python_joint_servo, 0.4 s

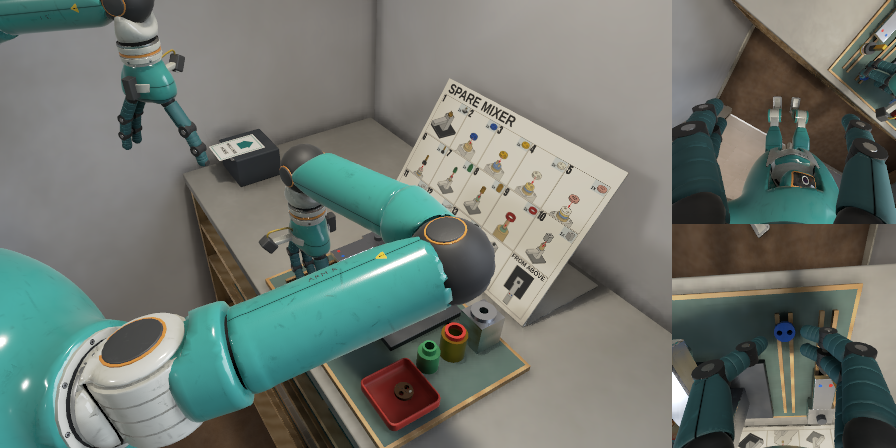R joints 116 77 -82 118 99 -82 10, 458 -202 61, 0 0 -100, 55 83 0, 36, tips 0 -27 145, 12 26 146, -12 26 146. L joints 150 55 -84 96 -55 97 -15, 436 49 282, 0 0 -100, 0 -100 0, 126, tips 0 75 145, 12 -74 147, -12 -74 147. Torso joints 368. Base. Camera -107 -548 714, 69 37 -62, 45 -89 -3
right.servo_j([2.017, 1.340, -1.433, 2.066, 1.720, -1.439, 0.182])
right.gripper.move(0.036)
right.move_thumb(0.000, -0.027, 0.145)
right.move_index(0.012, 0.026, 0.146)
right.move_middle(-0.012, 0.026, 0.146)
left.servo_j([2.619, 0.954, -1.473, 1.679, -0.959, 1.686, -0.262])
left.gripper.move(0.126)
left.move_thumb(0.000, 0.075, 0.145)
left.move_index(0.012, -0.074, 0.147)
left.move_middle(-0.012, -0.074, 0.147)
torso.move(0.368)
base.move(0.000, 0.000, 0.000)

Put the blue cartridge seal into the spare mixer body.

right.servo_j([1.975, 1.330, -1.447, 2.072, 1.675, -1.404, 0.191])
